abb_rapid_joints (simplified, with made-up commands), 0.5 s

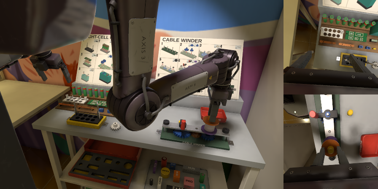R joints -2 -5 43 104 -12 -100 61, 347 -448 112, 0 0 -100, 100 -5 0, 34. L joints -20 1 -2 127 0 -87 2, 409 218 184, 34 0 -94, 0 -100 0, 110. Torso joints 881. Base. Camera -238 -291 457, 89 16 -43, 19 -98 1
T_ROB_R: MoveAbsJ [-1.9,-4.6,43.0,104.1,-11.7,-99.9,61.5], v10, fine, tool0;
T_ROB_R: g_MoveTo 33.8;
T_ROB_L: MoveAbsJ [-20.2,1.1,-1.6,127.3,0.4,-87.0,1.5], v10, fine, tool0;
T_ROB_L: g_MoveTo 110.0;
Set_torso [881.5];
Set_base [0.0,0.0,0.0];

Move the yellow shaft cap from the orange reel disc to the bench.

T_ROB_R: MoveAbsJ [-2.1,-4.4,42.7,103.4,-11.6,-99.1,61.6], v10, fine, tool0;
